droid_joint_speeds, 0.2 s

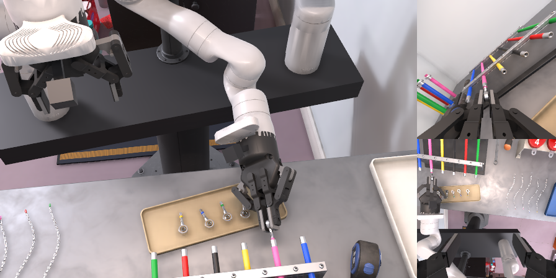R joints -10 14 -44 74 10 95 148, 421 -185 1155, 0 0 -100, 0 -100 0, 85. L joints 99 88 69 137 -18 -47 -35, 535 69 896, 98 -12 -14, -19 -74 -65, 9. Camera 836 -104 1609, -56 13 -82, 23 97 -1

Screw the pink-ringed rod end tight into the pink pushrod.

[0.00, 0.00, 0.00, 0.00, 0.00, 0.00, 0.00, 0.00, 0.06, 0.15, 0.16, -0.01, 0.22, 0.10, 0.40, 0.90]
